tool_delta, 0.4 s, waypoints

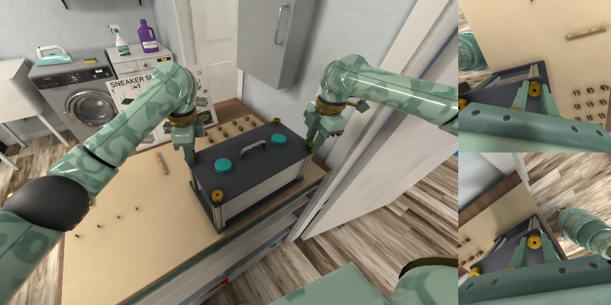R 256 363 402, 0 100 0, 23 0 -97, 26. L -111 363 355, 0 100 0, -8 0 100, 24. Base. Head -20 45. Camera 1417, 0 70 71, 100 0 0

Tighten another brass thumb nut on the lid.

R500500500500500434514 L498500502500500436516 B500500500 E500500
